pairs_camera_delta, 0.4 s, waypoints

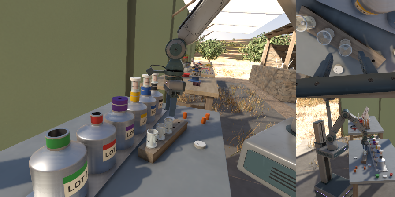R 85 44 615, -6 96 28, -8 -28 96, 56. Base. Camera 338, 6 -96 -27

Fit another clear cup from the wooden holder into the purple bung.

position x=-5 y=+53 z=+14 | base forward=+0 left=+0 turn_left=+0.0
